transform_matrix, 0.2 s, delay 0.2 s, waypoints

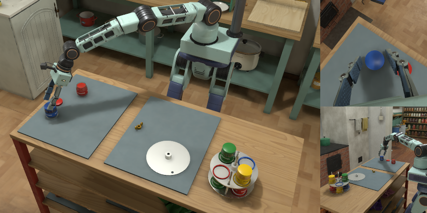R 679 -527 899, 39 -32 -87, -64 -77 0, 65. Base. Camera 1588 405 1999, -68 -28 -68, -40 91 3
matrix: 0.665 -0.639 0.387 0.679 -0.555 -0.769 -0.317 -0.527 0.500 -0.004 -0.866 0.899; gripper: 0.065
base: 0.000 0.000 0.000

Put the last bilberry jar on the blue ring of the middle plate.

matrix: 0.661 -0.644 0.385 0.677 -0.560 -0.765 -0.319 -0.525 0.500 -0.005 -0.866 0.886; gripper: 0.064
